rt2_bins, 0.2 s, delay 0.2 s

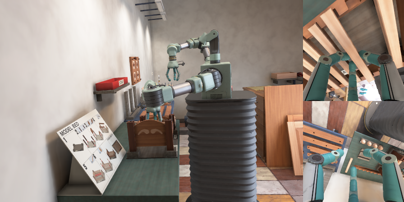R 363 -322 341, 0 0 -100, 0 100 0, 52, tips 0 -34 147, 29 17 147, -30 17 147. L 389 208 108, -2 0 -100, 18 -98 0, 21, tips 0 23 147, 13 -10 144, -12 -10 144. Base. Camera -28 1540 506, 30 -94 -17, -95 -29 -8

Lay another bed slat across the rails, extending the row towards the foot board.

0 128 128 128 128 128 128 161 128 128 128 128 128 128 128 128 128 127 126 127 127 127 128 244 128 128 128 128 128 128 128 128 128 128 128 128
